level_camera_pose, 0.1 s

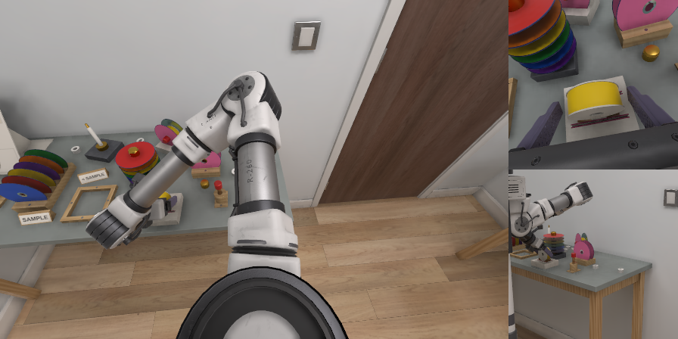R -293 550 345, -6 70 71, 100 0 8, 92. Base. Camera 618, 0 76 65, 100 0 0
R427638336494570571600500508092 B500500500

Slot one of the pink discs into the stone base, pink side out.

R427636336
